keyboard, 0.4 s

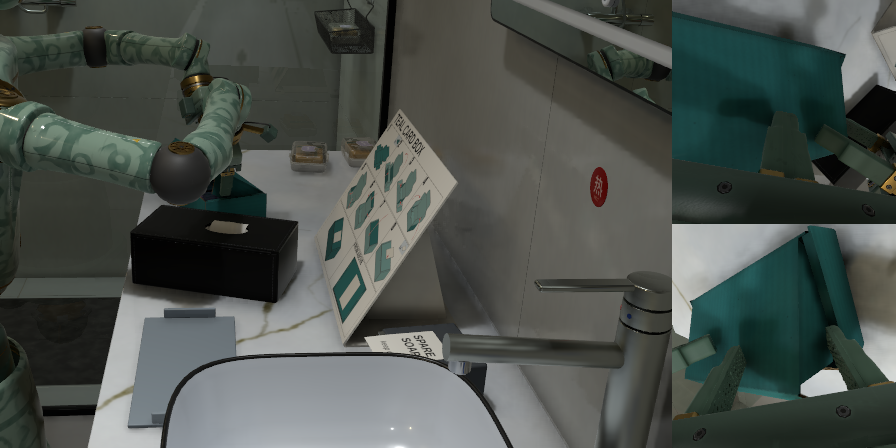R -200 554 1649, -12 82 55, 30 56 -77, 75. L -228 535 1740, 28 85 -45, 43 -53 -73, 0. Base. Camera 658, 2 37 93, 100 -5 0

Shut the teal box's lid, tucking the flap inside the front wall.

R> d1 r26 s7 k2 q1 x4 L> f2 s2
